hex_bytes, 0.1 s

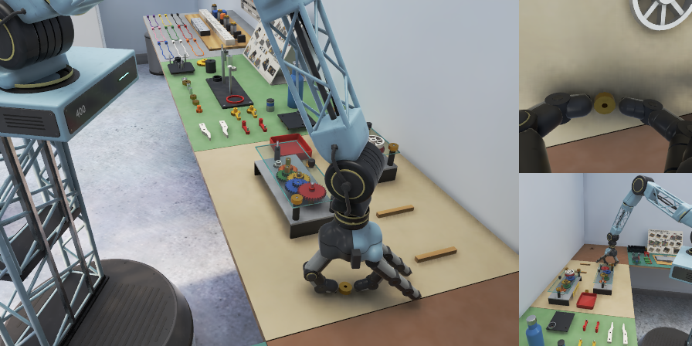R 172 657 591, 5 100 0, 100 -5 0, 30, tips 0 -28 158, 30 125 157, 0 26 160, -30 125 157. Base. Camera 666, 0 54 84, 100 0 0

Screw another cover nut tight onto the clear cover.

7FD802809800800800DB48008008008008008008007F0800800800800800800800
